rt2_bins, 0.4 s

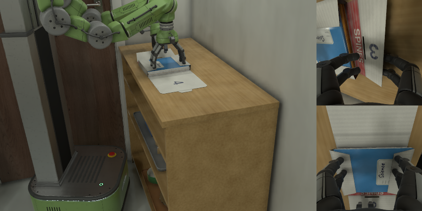R 481 20 39, 0 1 -100, -93 -37 0, 120, tips 18 -68 146, 18 68 147, -18 68 147, -18 -68 147. L 436 189 23, 13 -29 -95, -27 91 -32, 39, tips 18 27 131, 18 -28 131, -18 -28 131, -18 28 131. Base. Camera 592 -1445 545, -10 89 -44, 99 9 -5

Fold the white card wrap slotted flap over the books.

0 128 128 128 128 128 128 42 128 128 128 128 128 128 128 128 127 128 128 128 129 127 130 126 131 133 176 128 128 128 128 128 128 128 128 128 128 128 128 128 128 128
